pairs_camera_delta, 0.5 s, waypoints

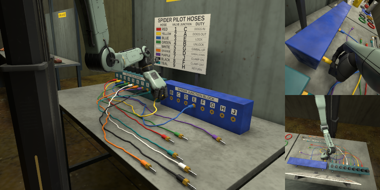R 87 21 1188, 2 85 53, 59 42 -69, 0, tips 23 52 128, 26 69 129, 8 53 77, -14 50 69. Base. Camera 415, 0 -96 -29

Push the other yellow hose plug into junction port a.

position x=-2 y=-1 z=-1 rotation rx=+0.5 ry=-0.3 rz=-0.2 grip=+8 thumb thumb_x=-1 thumb_y=-17 thumb_z=+0 index index_x=-2 index_y=+8 index_z=+1 middle middle_x=+0 middle_y=-1 middle_z=+11 ring ring_x=+0 ring_y=-2 ring_z=+10 | base forward=+1 left=+0 turn_left=-0.1
